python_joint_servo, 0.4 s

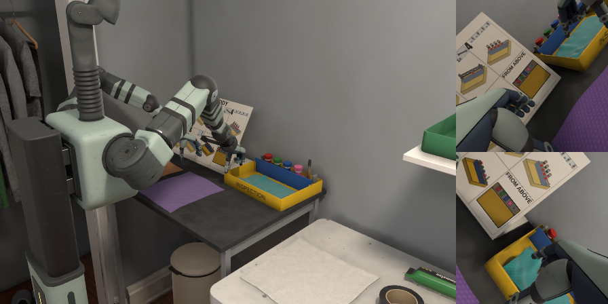R joints 123 -11 29 84 21 0 3, 596 22 88, 0 6 -100, 99 17 1, 53, tips 13 -6 105, 13 83 106, 5 36 62, -8 34 56. L joints 121 50 40 109 28 13 -43, 543 228 81, 2 -14 -99, -99 14 -4, 65, tips 12 0 104, 18 -78 105, 3 -78 105, -11 -79 102. Torso joints 735. Base. Camera -388 -1096 757, 60 70 -38, 76 -65 0
right.servo_j([2.149, -0.195, 0.500, 1.460, 0.364, -0.005, 0.048])
right.gripper.move(0.053)
right.move_thumb(0.013, -0.006, 0.105)
right.move_index(0.013, 0.083, 0.106)
right.move_middle(0.005, 0.036, 0.062)
right.move_ring(-0.008, 0.034, 0.056)
left.servo_j([2.117, 0.874, 0.704, 1.906, 0.495, 0.228, -0.750])
left.gripper.move(0.065)
left.move_thumb(0.012, 0.000, 0.104)
left.move_index(0.018, -0.078, 0.105)
left.move_middle(0.003, -0.078, 0.105)
left.move_ring(-0.011, -0.079, 0.102)
torso.move(0.735)
base.move(0.000, 0.000, 0.000)

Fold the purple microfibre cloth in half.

right.servo_j([2.214, -0.199, 0.577, 1.641, 0.446, 0.112, 0.226])
right.gripper.move(0.046)
right.move_thumb(0.012, -0.005, 0.105)
right.move_index(0.012, 0.084, 0.105)
right.move_middle(0.006, 0.037, 0.062)
left.servo_j([2.116, 0.872, 0.704, 1.904, 0.495, 0.228, -0.750])
